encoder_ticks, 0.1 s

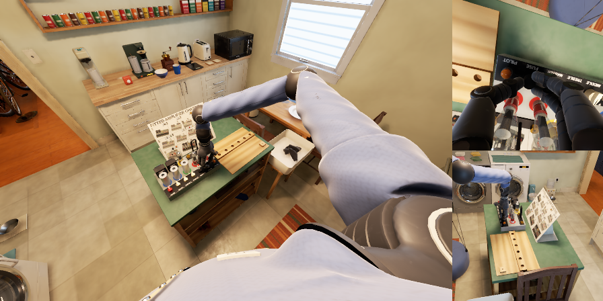R joints 86 27 -110 99 -68 -8 37, 728 -73 942, -1 0 -100, -58 82 0, 13, tips 0 -18 176, 15 17 177, -15 18 178. Torso joints 909. Base. Head -17 49. Camera 149 -13 1724, 62 -20 -76, -29 -96 1
3023,2353,796,3179,1269,1962,2464,13,0,-18,176,15,17,177,-15,18,178,909,0,0,2048,1856,2600

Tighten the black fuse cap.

2997,2362,835,3179,1240,1942,2747,0,0,-5,171,15,7,174,-15,8,174,908,0,0,2048,1856,2600
